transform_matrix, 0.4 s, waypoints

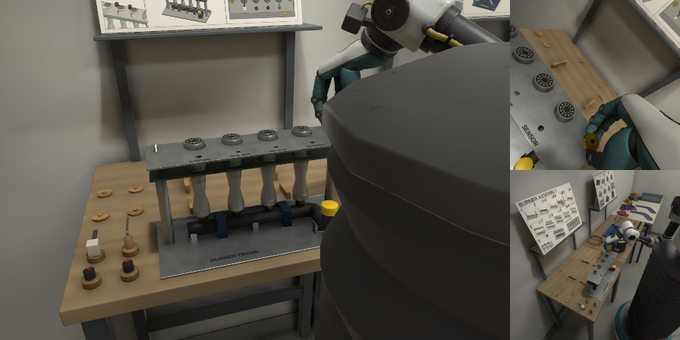R 365 -281 192, 1 1 -100, 99 -16 1, 16, tips 9 31 123, 24 61 124, 7 62 126, -10 42 57, -22 41 51. Base. Camera 52 248 393, 62 -65 -44, -73 -68 -2
matrix: 0.161 0.987 0.010 0.365 0.987 -0.162 0.006 -0.281 0.008 0.009 -1.000 0.192; gripper: 0.016; thumb: 0.009 0.031 0.123; index: 0.024 0.061 0.124; middle: 0.007 0.062 0.126; ring: -0.010 0.042 0.057; little: -0.022 0.041 0.051
base: 0.000 0.000 0.000

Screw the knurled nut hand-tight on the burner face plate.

matrix: 0.339 0.941 0.001 0.365 0.941 -0.339 -0.002 -0.281 -0.002 0.002 -1.000 0.192; gripper: 0.000; thumb: 0.024 0.060 0.111; index: 0.022 0.052 0.120; middle: 0.005 0.044 0.117; ring: -0.011 0.042 0.056; little: -0.022 0.042 0.051
